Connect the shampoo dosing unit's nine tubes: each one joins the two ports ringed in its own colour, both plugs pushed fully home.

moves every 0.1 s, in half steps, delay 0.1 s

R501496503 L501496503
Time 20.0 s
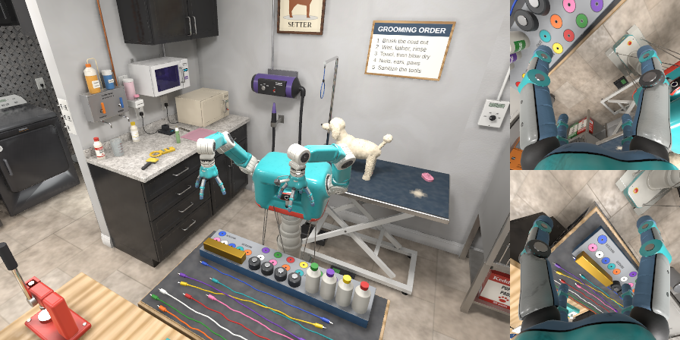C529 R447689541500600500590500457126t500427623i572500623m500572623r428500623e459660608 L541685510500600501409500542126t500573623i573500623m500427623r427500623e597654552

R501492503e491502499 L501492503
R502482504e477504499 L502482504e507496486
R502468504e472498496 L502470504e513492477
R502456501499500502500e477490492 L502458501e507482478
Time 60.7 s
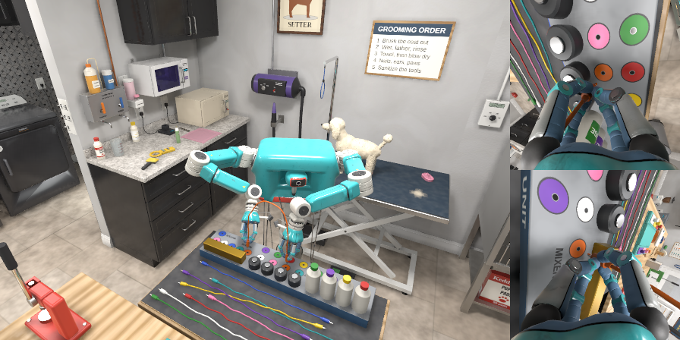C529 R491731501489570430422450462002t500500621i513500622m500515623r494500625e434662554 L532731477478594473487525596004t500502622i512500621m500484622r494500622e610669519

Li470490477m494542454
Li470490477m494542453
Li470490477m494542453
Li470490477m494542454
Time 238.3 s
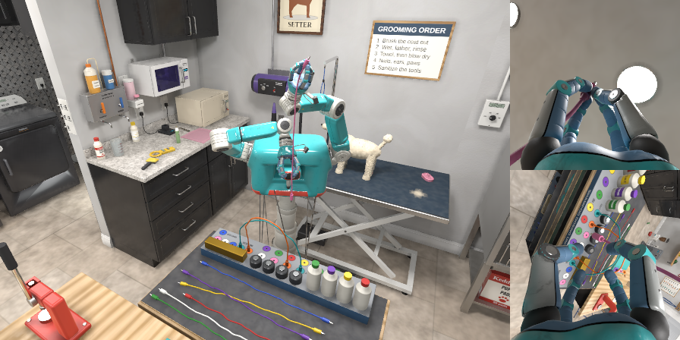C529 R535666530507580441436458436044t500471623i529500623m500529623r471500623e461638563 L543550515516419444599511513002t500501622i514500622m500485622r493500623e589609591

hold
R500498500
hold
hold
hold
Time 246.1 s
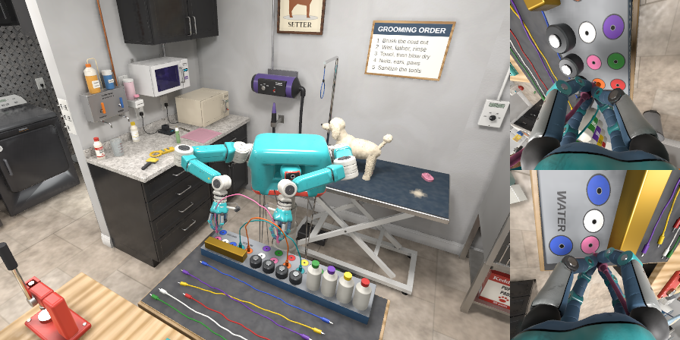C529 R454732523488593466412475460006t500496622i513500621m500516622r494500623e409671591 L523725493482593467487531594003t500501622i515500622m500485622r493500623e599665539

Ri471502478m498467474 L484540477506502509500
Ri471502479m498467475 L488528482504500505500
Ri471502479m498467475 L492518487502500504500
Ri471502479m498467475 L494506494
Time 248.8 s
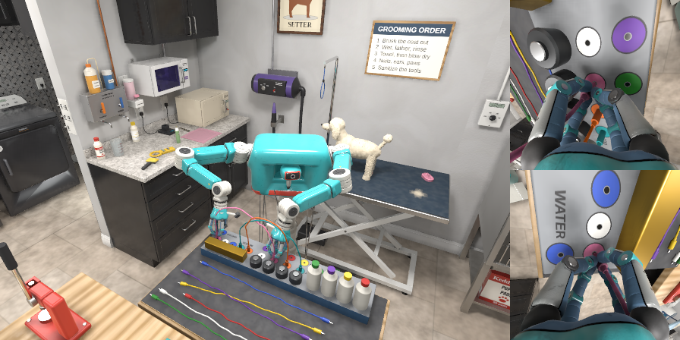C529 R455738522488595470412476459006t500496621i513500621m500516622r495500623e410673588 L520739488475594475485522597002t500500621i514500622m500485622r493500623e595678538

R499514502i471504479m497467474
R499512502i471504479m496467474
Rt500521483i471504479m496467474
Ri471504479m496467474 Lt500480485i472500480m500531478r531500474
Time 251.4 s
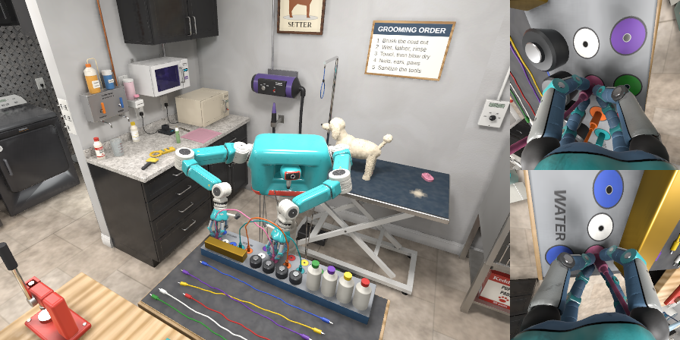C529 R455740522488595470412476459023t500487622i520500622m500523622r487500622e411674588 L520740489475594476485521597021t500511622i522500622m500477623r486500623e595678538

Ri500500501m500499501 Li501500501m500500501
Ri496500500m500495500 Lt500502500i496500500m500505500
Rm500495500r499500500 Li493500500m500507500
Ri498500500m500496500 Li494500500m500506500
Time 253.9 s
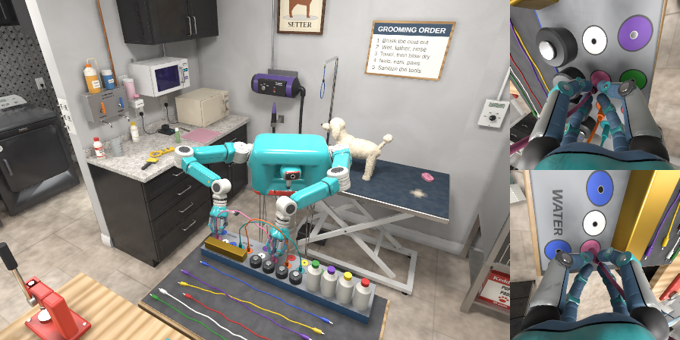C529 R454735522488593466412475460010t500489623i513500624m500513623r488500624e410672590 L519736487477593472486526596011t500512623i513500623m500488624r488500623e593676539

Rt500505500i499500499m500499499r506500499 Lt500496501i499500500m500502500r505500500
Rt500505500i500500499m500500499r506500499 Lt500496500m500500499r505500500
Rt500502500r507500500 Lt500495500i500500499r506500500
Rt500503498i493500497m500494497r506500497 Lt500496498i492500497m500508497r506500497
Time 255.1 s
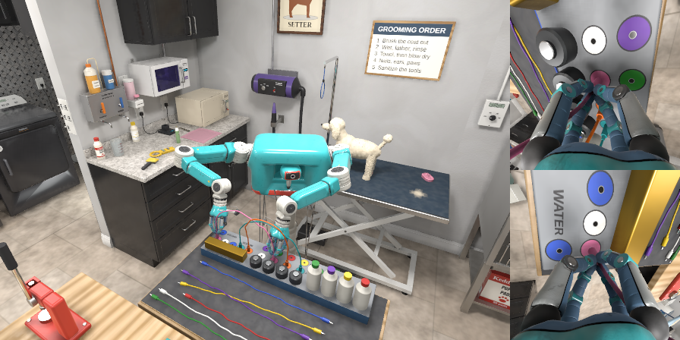C529 R454735523488593466412475460003t500495622i510500624m500510623r494500623e410672590 L520737488477593471486526595002t500506622i511500624m500491624r494500623e594676539

R498502499t500511493i481500488m500482489r517500488 L499534502i480500488m500520488r517500489
R499510497t500512493i480500488m500481489r518500488 L499532502t500489493i478500487m500521486r518500488
R501518498t500513492i479500486m500480487r520500486 L498522503t500488493i477500486m500522486r519500488
R501530498500500500500i478500486m500479487r521500486 L499516504t500488492i476500485m500523484r520500486
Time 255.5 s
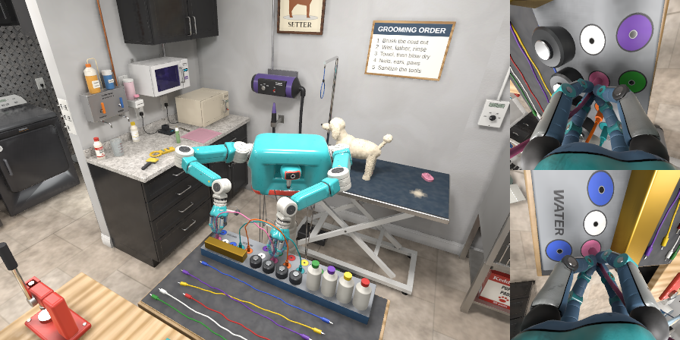C529 R455736523488593465412474460002t500495622i510500623m500510623r494500623e410672590 L520738488477593470486527595001t500505622i511500624m500491624r494500622e594677539

R498532499t500514491i476500485m500478486r522500485 L499510504t500487491i475500483m500525483r521500485
R497530501i475500483m500477484r523500484 L498504503t500486491i474500483m500526482r522500484
R499520502t500515490i474500482m500476483r524500483 L498502503t500485490i473500481m500527481r523500483
R499514502t500515489i473500481m500475482r525500482 Li472500481m500528480r524500482
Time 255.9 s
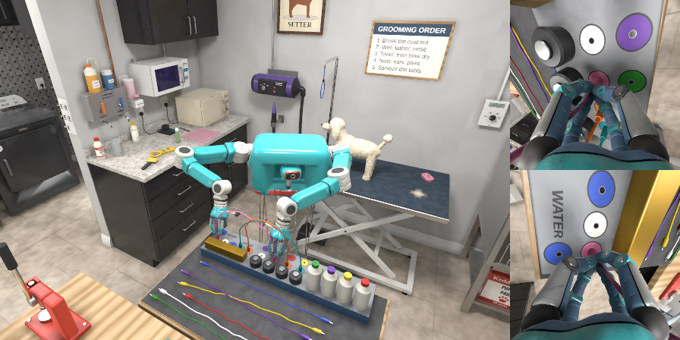C529 R454737522488593464412473461001t500496622i511500623m500510623r494500622e410673590 L520738488477593471486526595001t500505622i511500624m500491624r494500622e593676539

R499508502t500516488i472500480m500474481r526500481 Lt500484489i471500479m500529479r525500481
R499504502t500517488i471500479m500473480r527500480 Lt500483488i470500478m500530477r526500479
R499502502t500518487i470500477m500472479r528500478 Li469500477m500530476r527500478
Rm500471478r529500477 Lt500482487i468500476m500531475r528500477
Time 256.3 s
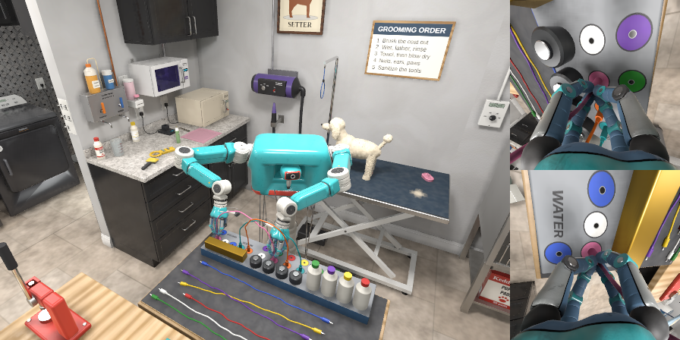C529 R454737522488593465412474460001t500496622i510500623m500510623r494500622e410673590 L520738488478593471486526595000t500505622i511500624m500491624r494500622e593676539

R501502503t500519486i469500476m500470477r529500476 Lt500481486i468500475m500532474r529500476
hold
hold
R499498502t500516488i472500479m500473480r526500479 L499500504t500485489i471500479m500528478r525500480
Rt500503495i487500490m500488491r511500491 L501498503t500500496i488500490m500511490r507500492
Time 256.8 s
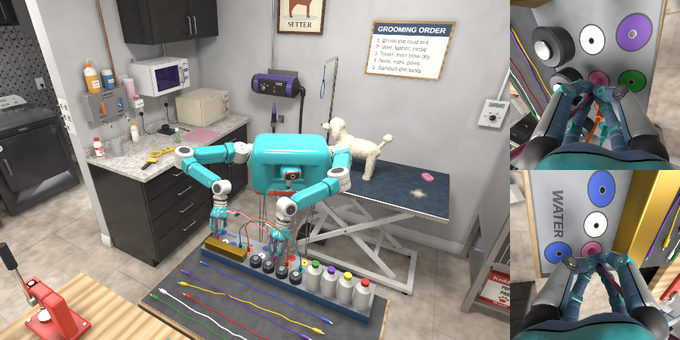C529 R454737522488593466412474460001t500496622i510500623m500510623r494500622e410673590 L520738488478593471486526596000t500505622i511500624m500491624r494500622e594676539

Rt500487501i505500498m500506499r491500499 Lt500517501i509500498m500488498r485500500
Rt500482502i512500500m500513501r484500501 Lt500523502i517500500m500480500r477500501
Ri513500500m500514501r484500502 Li519500501m500478501
R502494504i511500501 Li514500501m500485501
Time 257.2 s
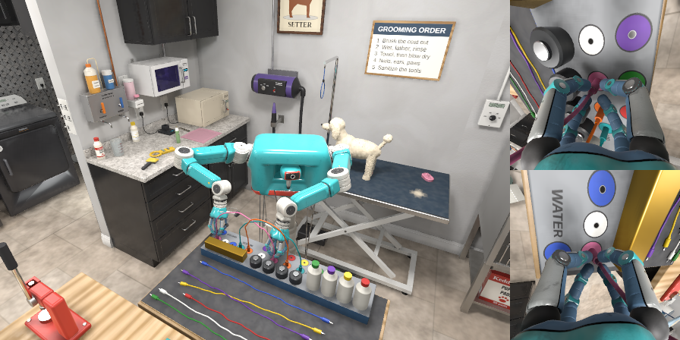C529 R454737522488593466412474460025t500480623i519500622m500519623r483500622e410673590 L520738488478593472486526596035t500525623i523500623m500477623r478500622e594676539

R501496503i505500501m500504500 Li506500500m500494500
R499496504i501500501 L502496504i501500500m500499500
R503490514 L507488512m500501500
R508480527501500503500i499500500 L516480520
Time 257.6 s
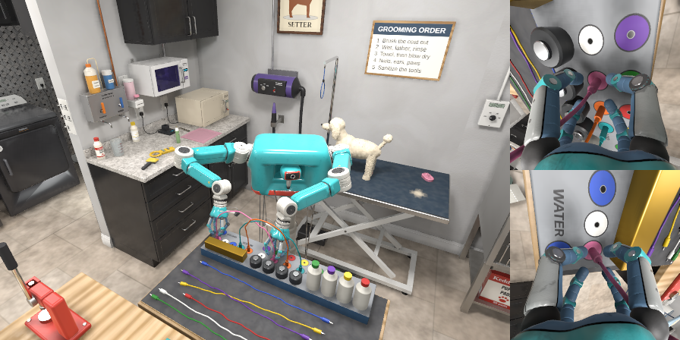C529 R455736523488593466412474460032t500478623i523500623m500523623r477500623e409672591 L520737489477593472486526596045t500528623i529500623m500471623r471500623e595675539

R514468545500496507500 L526470534
R515460558503492514500 L535462545499498502500
R508456565505486525500 L545454556496496502500
R497458563509480534500e506468502 L550448562496494502500
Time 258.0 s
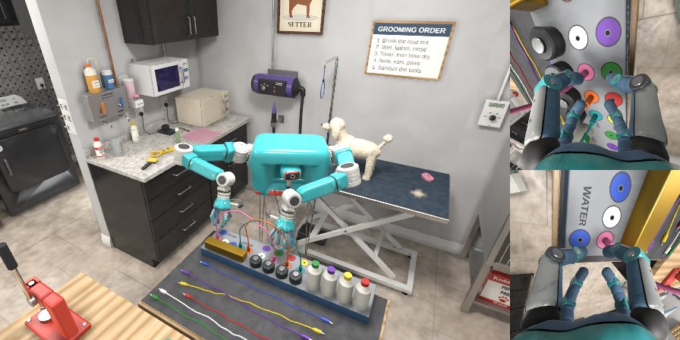C529 R457728535480592467418466454032t500478623i523500623m500523623r477500623e409668594 L528729498477593470484527595044t500528623i529500623m500471623r471500623e607666538

R481462547511478538500 L549438561496492502500
R469464530512478539500 L542428556496492502500
R461466520514480540500 L539424550494492501500
R458468516517480540500 L539422547493490503500
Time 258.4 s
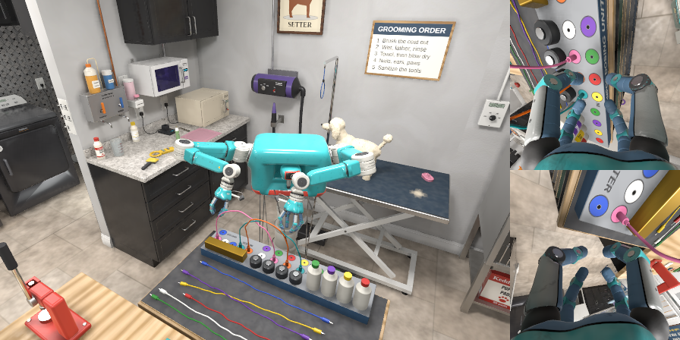C529 R450720542459586470440449438032t500478623i523500623m500523623r477500623e410663593 L538715509477591465478530593044t500528623i529500623m500471623r471500623e620654541

R458468513521482540500 L539420547495490504500
R456466512525486538500 L539418547496490502500
R456466512531490530500e509482497 L535418545496490502500
R455466511538494523500e508472503 L535420545493490503500
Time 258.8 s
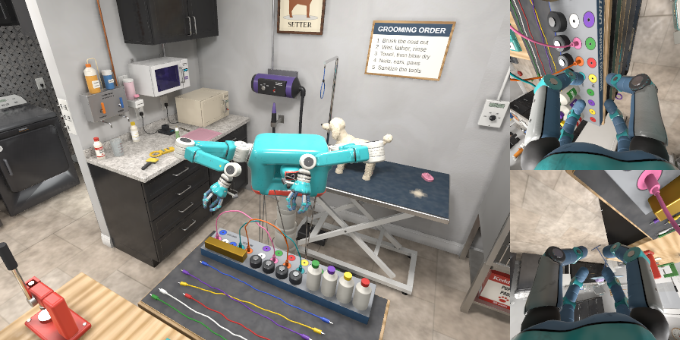C529 R440714545440577480462450422032t500478623i523500623m500523623r477500623e411660593 L546697519478589459470533589044t500528623i529500623m500471623r471500623e630643547

R453464510544498510500e508464510 L537420546493490503500
R455464511544504498500e506462516 L535424542495492504500
R453464510542506487500e503470521 L531432537496492502500
R453466510540508479500e500480522 L527442532496492502500
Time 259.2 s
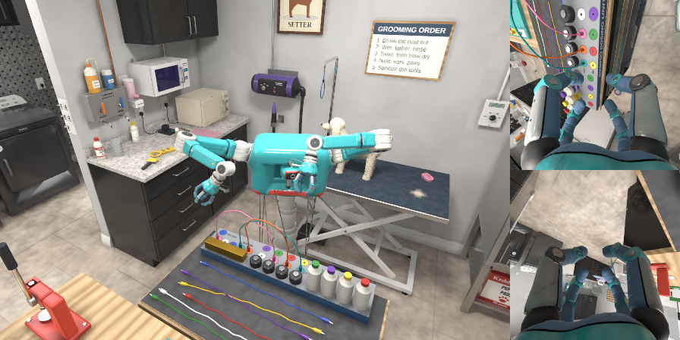C529 R430706548440580507461478410032t500478623i523500623m500523623r477500623e413652596 L554681528479586454463537585044t500528623i529500623m500471623r471500623e637634555

R453466510536508474500e498484521 L522450529496494502500
R456466509533508472500e499486516 L518460524497496501500
R458468509528508473500e501488510 L512468518
R463474509522506474500e503488507 L509478511500498500500
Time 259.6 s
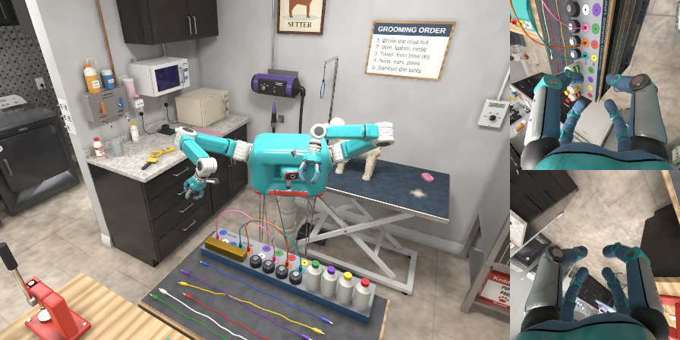C529 R420699550459586531454510412032t500478623i523500623m500523623r477500623e412649600 L558672533480585451460538583044t500528623i529500623m500471623r471500623e641630560

R468478508519504479500e505488503 L506488506
R475482505514502483500e506490499
R483486503509502487500e506490499
R488490504507502490500e503494499
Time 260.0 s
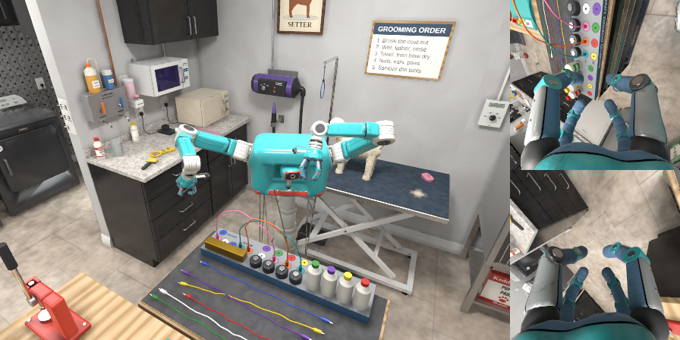C529 R415696552473587542455527415032t500478623i523500623m500523623r477500623e414647600 L559671533480585451459538583044t500528623i529500623m500471623r471500623e642630560

R493494503e501498498
R498496503
hold
hold
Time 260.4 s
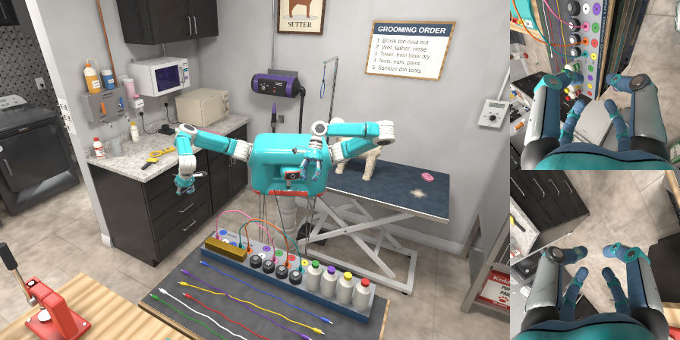C529 R414695552475587543455529415032t500478623i523500623m500523623r477500623e414646600 L559671533480585451459538583044t500528623i529500623m500471623r471500623e642630560

B500500501
B504500508
B510500521
R502500497 B516501537
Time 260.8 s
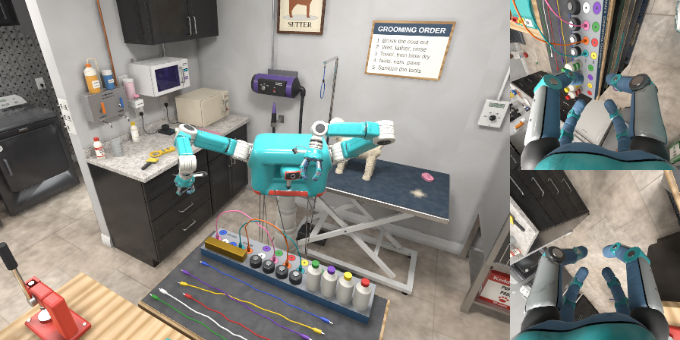C529 R416695548474587542457529414032t500478623i523500623m500523623r477500623e414646595 L560671532481585451458538582044t500528623i529500623m500471623r471500623e643630560

B521502550
R503498495 L504498498 B526503559
L503498499 B530504563
B532506562
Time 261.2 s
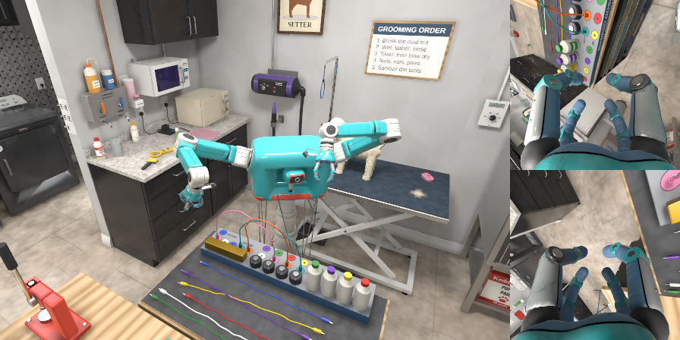C529 R433695512466587537474529408032t500478623i523500623m500523623r477500623e422646559 L578671525491585448443538572044t500528623i529500623m500471623r471500623e654630569

R502498497 L502500497500498500500 B532507558
B531509550
B528511539
B524513529
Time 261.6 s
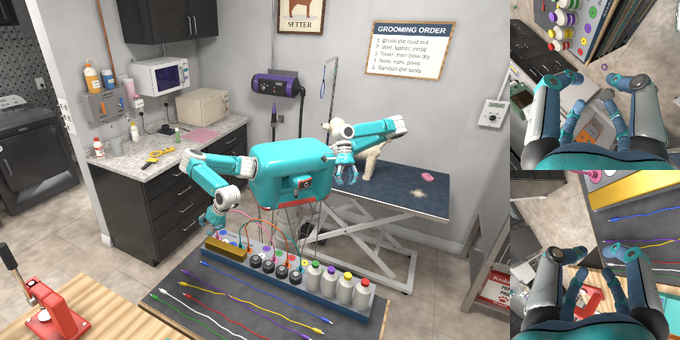C529 R460695475459587529495529404032t500478623i523500623m500523623r477500623e439646519 L599671519503585447428538558044t500528623i529500623m500471623r471500623e662630579

B519514517
R495498504 L497496501500502500500 B513515504
B506517490
hold
